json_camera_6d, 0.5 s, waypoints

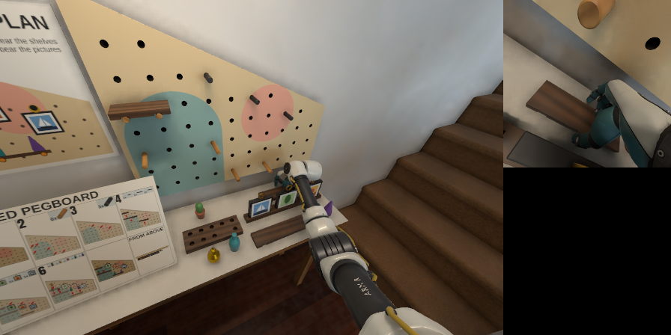R 136 105 876, -12 79 60, -40 -59 70, 45, tips 15 6 124, 15 88 126, 6 44 74, -10 40 66, -21 39 60. Base. Head -24 31. Camera 638, 5 -79 -61
{"arm": {"position": [0.136, 0.105, 0.876], "rotation": [-0.906, 0.158, -0.392, -0.404, -0.593, 0.696], "gripper": 0.045, "thumb": [0.015, 0.006, 0.124], "index": [0.015, 0.088, 0.126], "middle": [0.006, 0.044, 0.074], "ring": [-0.010, 0.040, 0.066], "little": [-0.021, 0.039, 0.060]}, "base": [0.000, 0.000, 0.000], "head": [-0.416, 0.545]}

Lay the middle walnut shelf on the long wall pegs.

{"arm": {"position": [0.135, 0.113, 0.882], "rotation": [-0.907, 0.158, -0.391, -0.404, -0.595, 0.695], "gripper": 0.044, "thumb": [0.015, 0.006, 0.124], "index": [0.015, 0.088, 0.126], "middle": [0.006, 0.044, 0.074], "ring": [-0.010, 0.041, 0.066], "little": [-0.021, 0.039, 0.059]}, "base": [0.000, 0.000, -0.001], "head": [-0.419, 0.544]}
